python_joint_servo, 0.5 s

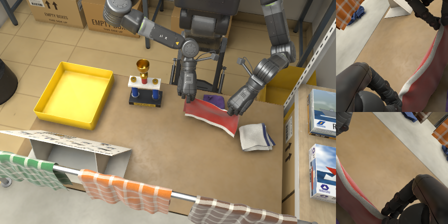R joints 91 17 -112 106 47 -67 95, 443 14 141, -4 0 -100, 98 17 -4, 0, tips 15 36 125, 24 50 126, 6 51 126, -10 43 56, -22 42 51. L joints 25 29 -16 107 47 -86 -10, 462 196 139, -5 -1 -100, -79 62 3, 0, tips 15 -38 125, 21 -45 123, 6 -52 126, -10 -43 56, -22 -42 51. Torso joints 391. Base. Camera 1177 70 1173, -53 -11 -84, -22 98 1
right.servo_j([1.587, 0.302, -1.952, 1.857, 0.816, -1.166, 1.657])
right.gripper.move(0.000)
right.move_thumb(0.015, 0.036, 0.125)
right.move_index(0.024, 0.050, 0.126)
right.move_middle(0.006, 0.051, 0.126)
right.move_ring(-0.010, 0.043, 0.056)
right.move_little(-0.022, 0.042, 0.051)
left.servo_j([0.435, 0.510, -0.280, 1.872, 0.828, -1.501, -0.166])
left.gripper.move(0.000)
left.move_thumb(0.015, -0.038, 0.125)
left.move_index(0.021, -0.045, 0.123)
left.move_middle(0.006, -0.052, 0.126)
left.move_ring(-0.010, -0.043, 0.056)
left.move_little(-0.022, -0.042, 0.051)
torso.move(0.391)
base.move(0.000, 0.000, 0.000)

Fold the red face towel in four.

right.servo_j([1.588, 0.306, -1.951, 1.872, 0.824, -1.172, 1.661])
right.gripper.move(0.001)
right.move_thumb(0.019, 0.073, 0.108)
right.move_index(0.018, 0.032, 0.117)
right.move_middle(0.005, 0.035, 0.116)
left.servo_j([0.426, 0.504, -0.271, 1.889, 0.825, -1.521, -0.160])
left.move_thumb(0.020, -0.075, 0.107)
left.move_index(0.019, -0.034, 0.118)
left.move_middle(0.004, -0.034, 0.116)
left.move_ring(-0.010, -0.044, 0.056)
left.move_little(-0.021, -0.041, 0.051)
